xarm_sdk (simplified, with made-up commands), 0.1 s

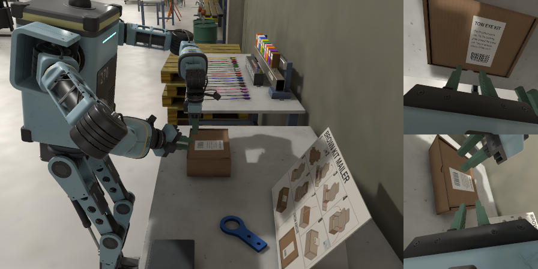R 384 -129 147, 72 55 -43, 52 -2 85, 22. L 409 7 139, 1 0 -100, -4 -100 0, 39. Base. Camera 444 -1153 725, -1 88 -47, 100 1 1
right.set_servo_cartesian([384.2, -129.4, 147.2, 116.6, -17.6, 118.9])
right.set_gripper_position(173)
left.set_servo_cartesian([409.0, 7.0, 139.3, 179.9, -0.3, -2.4])
left.set_gripper_position(305)
base.move(0.0, 0.0, 0.0)

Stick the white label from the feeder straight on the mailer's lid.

right.set_servo_cartesian([367.0, -166.1, 163.3, 116.6, -17.5, 118.9])
right.set_gripper_position(310)
left.set_servo_cartesian([393.1, 44.3, 155.1, 179.9, 0.0, -2.2])
left.set_gripper_position(328)
